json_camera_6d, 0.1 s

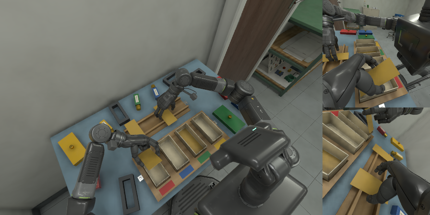R 27 28 856, 0 55 84, -81 49 -32, 73, tips 15 3 124, 24 91 125, 6 91 125, -10 40 66, -21 39 60. L -48 209 646, 43 85 30, -80 51 -31, 60, tips 15 -10 124, 23 -84 125, 6 -85 125, -9 -41 63, -21 -39 57. Base. Camera 1586, -1 -54 -84
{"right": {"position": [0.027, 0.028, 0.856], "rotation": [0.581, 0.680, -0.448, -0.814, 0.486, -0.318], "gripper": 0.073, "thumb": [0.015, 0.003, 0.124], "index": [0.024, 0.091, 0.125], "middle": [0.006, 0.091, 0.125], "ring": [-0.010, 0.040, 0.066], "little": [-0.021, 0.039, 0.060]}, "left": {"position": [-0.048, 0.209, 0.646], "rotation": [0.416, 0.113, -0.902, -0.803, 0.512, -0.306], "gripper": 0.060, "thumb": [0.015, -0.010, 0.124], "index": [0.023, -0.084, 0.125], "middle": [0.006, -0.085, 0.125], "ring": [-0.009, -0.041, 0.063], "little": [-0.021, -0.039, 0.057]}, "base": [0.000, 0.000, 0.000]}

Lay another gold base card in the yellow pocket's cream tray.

{"right": {"position": [0.026, 0.029, 0.858], "rotation": [0.580, 0.681, -0.448, -0.815, 0.485, -0.318], "gripper": 0.073, "thumb": [0.015, 0.003, 0.124], "index": [0.024, 0.090, 0.125], "middle": [0.006, 0.091, 0.125], "ring": [-0.010, 0.040, 0.066], "little": [-0.021, 0.039, 0.059]}, "left": {"position": [-0.049, 0.208, 0.647], "rotation": [0.416, 0.114, -0.902, -0.803, 0.511, -0.306], "gripper": 0.056, "thumb": [0.014, -0.012, 0.124], "index": [0.024, -0.082, 0.125], "middle": [0.006, -0.084, 0.125], "ring": [-0.010, -0.041, 0.063], "little": [-0.021, -0.039, 0.057]}, "base": [0.000, 0.000, 0.000]}
